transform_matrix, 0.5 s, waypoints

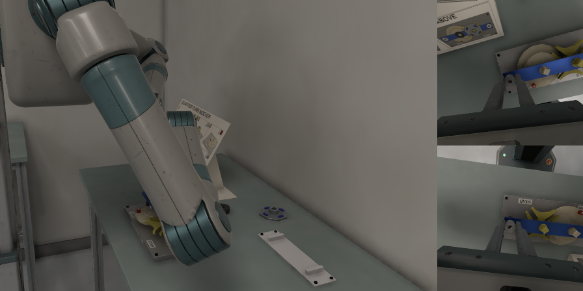R 311 -97 79, 0 0 -100, 2 100 0, 26. L 308 159 78, 0 0 -100, -10 -99 0, 27. Base. Camera -20 -1011 592, 41 86 -30, 91 -42 4
right matrix: -1.000 0.016 -0.001 0.311 0.016 1.000 -0.002 -0.097 0.001 -0.002 -1.000 0.079; gripper: 0.026
left matrix: 0.995 -0.101 0.002 0.308 -0.101 -0.995 0.000 0.159 0.002 0.000 -1.000 0.078; gripper: 0.027
base: 0.000 0.000 0.000

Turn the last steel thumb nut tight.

right matrix: -0.851 0.524 -0.003 0.311 0.524 0.851 -0.002 -0.097 0.002 -0.003 -1.000 0.078; gripper: 0.000
left matrix: 0.805 -0.594 0.000 0.308 -0.594 -0.805 -0.002 0.159 0.001 0.002 -1.000 0.077; gripper: 0.000
